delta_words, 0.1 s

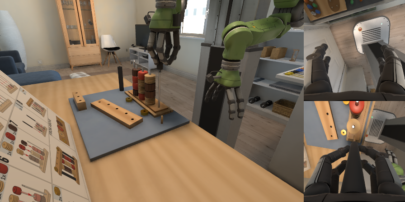R 40 106 532, 0 100 0, 72 0 69, 16, tips 19 -16 147, 18 16 147, -18 6 143, -18 -7 143. L 274 287 556, 0 100 0, -28 0 96, 126, tips 18 74 147, 18 -74 147, -18 -74 147, -18 74 147. Base. Camera 1095, 0 43 90, 100 0 0

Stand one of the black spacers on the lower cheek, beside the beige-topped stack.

R down 6 close 15t500510496i500485494m500496498r500503498 L right 0 B500500500
